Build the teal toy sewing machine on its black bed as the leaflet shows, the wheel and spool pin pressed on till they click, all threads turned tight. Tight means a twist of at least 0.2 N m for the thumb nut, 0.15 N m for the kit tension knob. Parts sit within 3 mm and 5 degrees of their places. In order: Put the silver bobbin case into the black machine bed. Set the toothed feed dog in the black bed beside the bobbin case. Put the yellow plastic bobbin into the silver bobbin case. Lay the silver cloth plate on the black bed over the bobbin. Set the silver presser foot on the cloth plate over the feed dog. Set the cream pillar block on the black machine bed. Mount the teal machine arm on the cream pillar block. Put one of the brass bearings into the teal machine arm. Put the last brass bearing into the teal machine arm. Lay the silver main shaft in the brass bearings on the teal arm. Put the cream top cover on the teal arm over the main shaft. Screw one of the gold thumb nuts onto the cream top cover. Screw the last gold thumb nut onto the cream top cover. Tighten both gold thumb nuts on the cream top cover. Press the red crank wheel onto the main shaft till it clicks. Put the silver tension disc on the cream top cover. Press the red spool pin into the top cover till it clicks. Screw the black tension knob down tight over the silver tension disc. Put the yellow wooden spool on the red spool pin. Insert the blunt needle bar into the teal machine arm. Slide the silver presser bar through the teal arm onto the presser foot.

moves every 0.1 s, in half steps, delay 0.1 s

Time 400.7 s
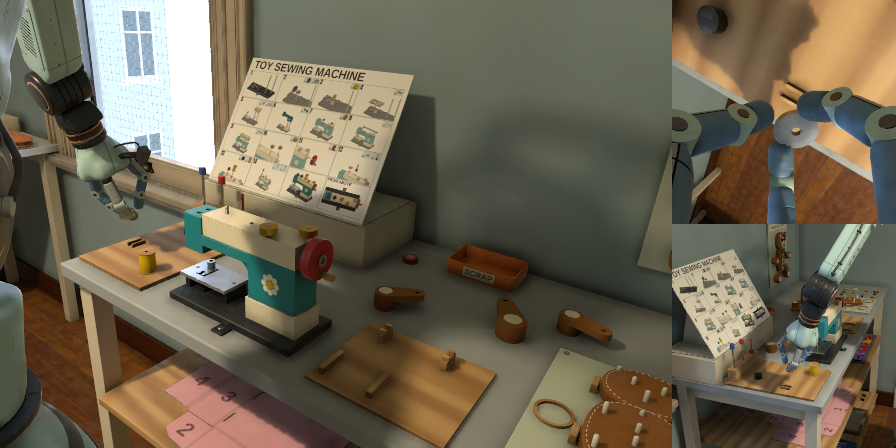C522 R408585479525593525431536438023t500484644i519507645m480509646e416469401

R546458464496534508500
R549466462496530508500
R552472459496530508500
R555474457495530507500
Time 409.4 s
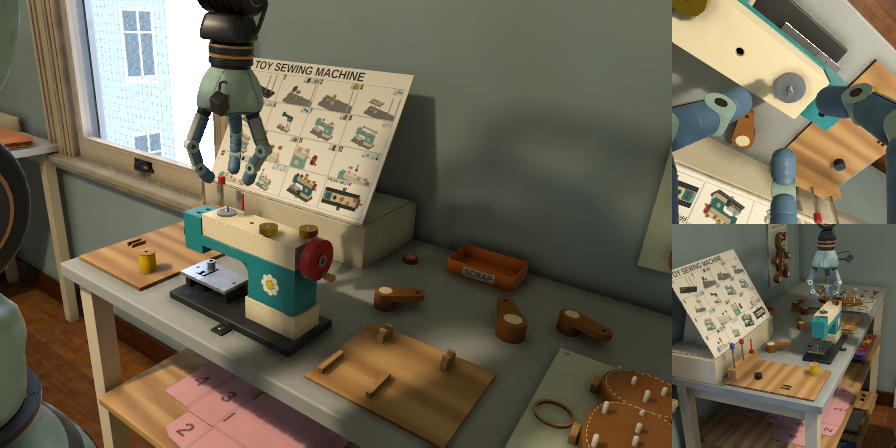C522 R464554434495600502412495548047t500468646i528516647m472516647e443444363

hold
hold
hold
B500503500
B499507500
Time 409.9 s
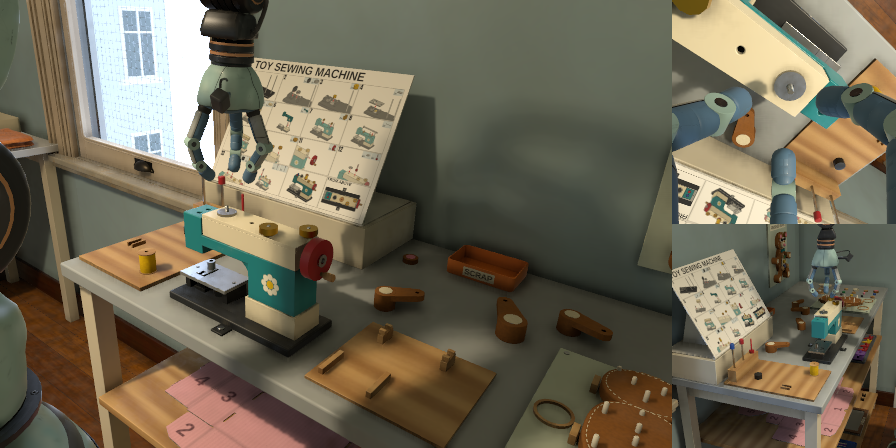C522 R464553434495600502412495548047t500468646i528516647m472516647e443444363

B498512500
B498517500
B498521500
B497524500
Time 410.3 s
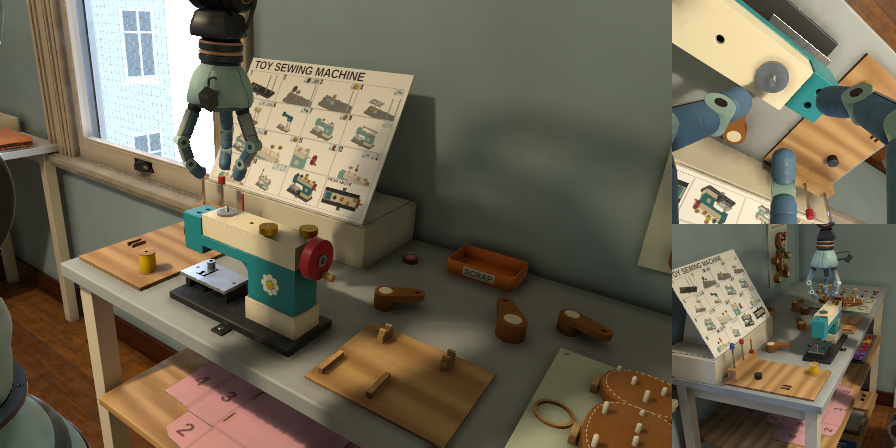C522 R457553437495600502412495548047t500468646i528516647m472516647e437444366

B496527499
B496530499
B496533500
B495535500
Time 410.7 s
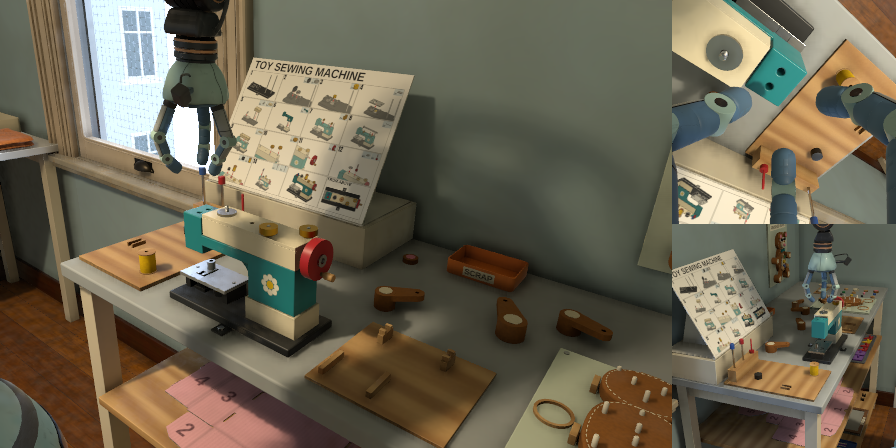C522 R446553443495600502412495548047t500468646i528516647m472516647e425444373

B495536500
B495538500
B495537500
B495538499
